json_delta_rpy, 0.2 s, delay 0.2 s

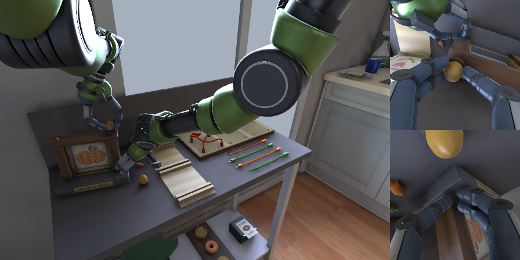R 586 13 46, 39 49 -78, -61 77 18, 6, tips 0 -12 145, 12 11 146, -12 11 146. L 627 28 195, -2 -16 -99, 5 99 -16, 18, tips 0 17 144, 12 -17 146, -12 -18 146. Base. Camera -40 125 518, 75 -46 -48, -52 -85 1

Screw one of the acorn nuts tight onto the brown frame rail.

{"right": {"grip": 0.08}, "left": {"position": {"x": 1.6, "y": -1.4, "z": -0.1}, "rotation": {"roll": 0.0, "pitch": -0.4, "yaw": -25.7}, "grip": 0.02}}
